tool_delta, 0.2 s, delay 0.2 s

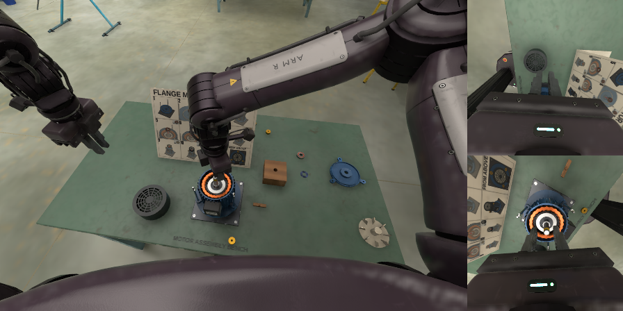R -46 487 276, 0 100 0, 37 0 -93, 32. L -358 398 302, 1 100 0, 17 0 99, 12. Base. Camera 1480, 0 82 57, 100 0 0

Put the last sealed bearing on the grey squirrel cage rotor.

R597486493500500500522 L499500500500500500500 B500500500
